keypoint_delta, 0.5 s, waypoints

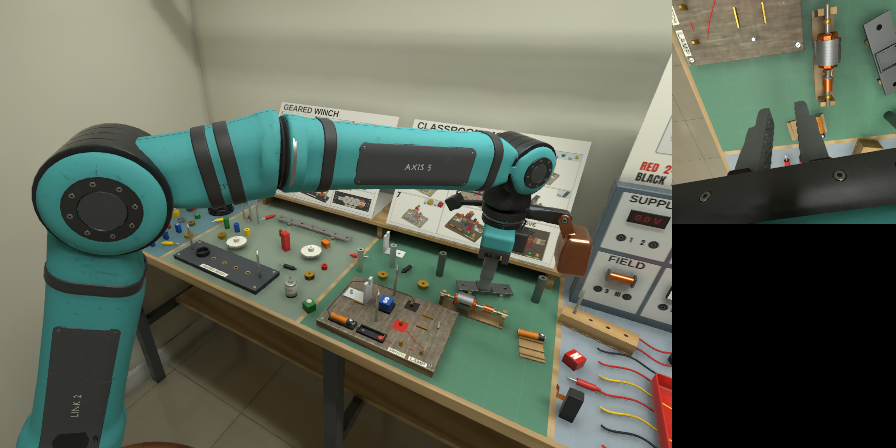R 280 411 535, 0 100 0, 43 0 90, 22. Camera 558, 0 49 87, 100 -1 0

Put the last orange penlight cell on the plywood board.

R608554492503500499502500500
